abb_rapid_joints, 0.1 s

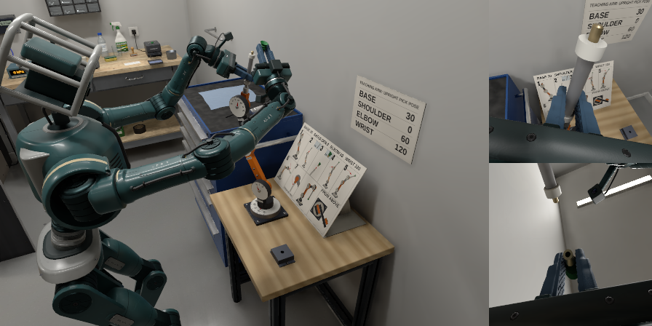R joints 99 15 -93 46 49 56 78, 640 7 652, 11 78 62, -99 4 13, 16. L joints 81 18 -32 85 -136 89 8, 641 111 536, 79 -32 -53, -45 -88 -15, 14. Torso joints 388. Base. Camera 140 -966 904, 33 78 -52, 91 -42 -5
T_ROB_R: MoveAbsJ [99.1,15.3,-92.7,46.1,49.1,56.2,77.6], vmax, fine, tool0;
T_ROB_R: g_MoveTo 16.0;
T_ROB_L: MoveAbsJ [80.7,17.8,-32.1,85.3,-136.4,88.6,7.8], vmax, fine, tool0;
T_ROB_L: g_MoveTo 13.7;
Set_torso [388.0];
Set_base [0.0,0.0,0.0];

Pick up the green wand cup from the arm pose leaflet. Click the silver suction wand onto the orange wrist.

T_ROB_R: g_MoveTo 12.6;
T_ROB_L: MoveAbsJ [80.2,18.1,-32.1,85.9,-136.4,88.5,7.9], vmax, fine, tool0;
T_ROB_L: g_MoveTo 0.0;
Set_base [0.0,-0.1,0.0];
